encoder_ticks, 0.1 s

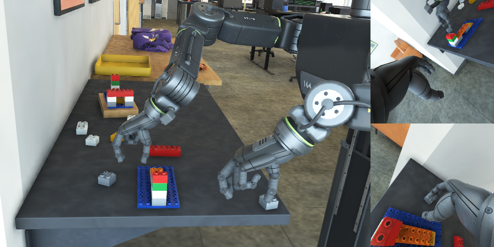R joints 97 6 -117 78 65 -72 106, 602 -7 91, -1 0 -100, 91 -42 0, 40, tips 12 14 105, 20 66 106, 5 66 106, -9 34 56, -18 33 50. L joints 97 83 -104 127 73 -49 23, 448 273 146, 0 0 -100, -89 46 0, 52, tips 13 -7 104, 20 -72 105, 5 -72 105, -8 -33 56, -18 -33 50. Torso joints 714. Base. Camera 724 753 465, -29 -89 -35, -96 28 7
3156,2117,717,2936,2784,1223,3254,40,12,14,105,20,66,106,5,66,106,-9,34,56,-18,33,50,3156,2988,865,3496,2879,1491,2307,52,13,-7,104,20,-72,105,5,-72,105,-8,-33,56,-18,-33,50,714,0,0,2048

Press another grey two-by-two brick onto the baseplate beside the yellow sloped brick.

3101,2102,713,2770,2795,1228,3229,52,12,7,105,20,72,105,5,72,106,-9,34,56,-18,33,50,3156,2989,865,3496,2879,1491,2307,52,13,-7,104,20,-72,105,5,-72,105,-8,-33,56,-17,-33,50,714,0,0,2048
